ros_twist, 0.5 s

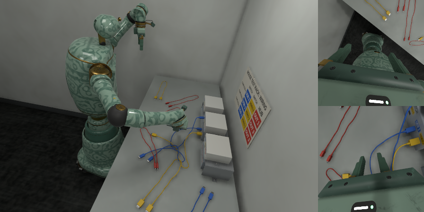R 506 -389 74, 22 52 -82, 91 -41 -1, 36. L 333 105 394, 0 0 -100, 0 -100 0, 110. Base. Camera 215 -1102 793, 18 78 -60, 98 -18 7

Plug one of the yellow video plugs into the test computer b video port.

right_twist: {linear: {x: -0.107, y: 0.006, z: -0.002}, angular: {x: -0.08, y: -0.01, z: 1.45}}
right_gripper: {position: 0.036}
left_twist: {linear: {x: 0.000, y: 0.000, z: 0.000}, angular: {x: 0.00, y: 0.00, z: 0.00}}
left_gripper: {position: 0.110}
cmd_vel: {linear: {x: 0.000, y: 0.000}, angular: {z: 0.000}}
